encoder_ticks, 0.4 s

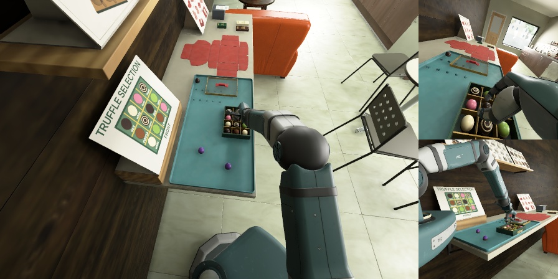R joints -58 59 78 -4 33, 430 640 77, -15 38 -91, 85 52 8, 11, tips 15 28 124, 15 66 125, 7 43 74. Torso joints 710. Base. Head 55 58. Camera -20 230 797, 30 43 -85, 82 -57 0
1393,2722,2930,2002,2424,11,15,28,124,15,66,125,7,43,74,710,0,0,2048,2673,2709

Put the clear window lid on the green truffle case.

1398,2832,2723,2087,2578,12,15,28,124,15,66,125,7,43,73,710,0,0,2048,2672,2709
